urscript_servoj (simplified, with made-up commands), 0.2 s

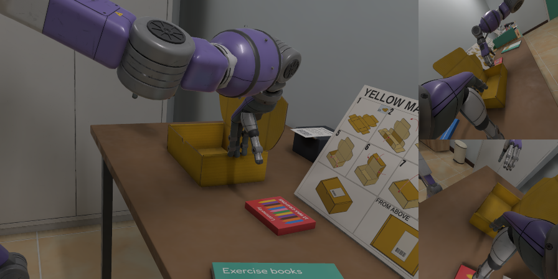R joints 86 33 -61 66 85 -80 -65, 565 -181 857, 0 -23 -97, 1 97 -23, 96, tips 15 -12 123, 21 109 123, 4 108 125, -13 105 122. L joints 78 73 -71 111 103 -36 -40, 457 202 904, 10 -17 -98, -48 85 -20, 96, tips 15 12 123, 21 -106 124, 4 -106 125, -13 -107 122. Torso joints 439. Base. Camera 127 -961 1172, 39 87 -31, 92 -38 8
right: servoj([1.5056, 0.5755, -1.0681, 1.1438, 1.4758, -1.3959, -1.1367])
right: rq_move(0)
right: set_thumb([0.015, -0.012, 0.123])
right: set_index([0.021, 0.109, 0.123])
right: set_middle([0.004, 0.108, 0.125])
right: set_ring([-0.013, 0.105, 0.122])
left: servoj([1.3559, 1.2744, -1.2329, 1.9409, 1.8048, -0.6196, -0.6952])
left: rq_move(0)
left: set_thumb([0.015, 0.012, 0.123])
left: set_index([0.021, -0.106, 0.124])
left: set_middle([0.004, -0.106, 0.125])
left: set_ring([-0.013, -0.107, 0.122])
set_torso([0.439])
set_base([0.000, 0.000, 0.0000])

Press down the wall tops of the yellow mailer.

right: servoj([1.5048, 0.5649, -1.0852, 1.1395, 1.4531, -1.3926, -1.1233])
right: set_thumb([0.016, -0.013, 0.123])
right: set_index([0.021, 0.112, 0.121])
right: set_middle([0.004, 0.110, 0.124])
right: set_ring([-0.013, 0.106, 0.122])
left: servoj([1.3566, 1.2729, -1.2321, 1.9378, 1.8071, -0.6214, -0.6973])
left: rq_move(1)
left: set_index([0.021, -0.105, 0.124])
left: set_middle([0.004, -0.107, 0.125])
